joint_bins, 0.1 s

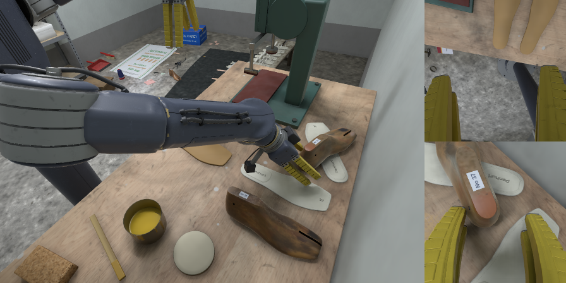R joints 89 9 -124 59 -124 35 -129, 872 -47 35, 65 17 -74, 28 -96 3, 80. L joints 109 41 -96 113 -110 110 -151, 516 188 282, 0 0 -100, -12 -99 0, 110. Camera 711 -459 532, -15 69 -71, 99 14 -6

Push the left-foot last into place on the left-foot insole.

127 128 128 125 130 129 127 183 128 128 128 128 128 128 128 255
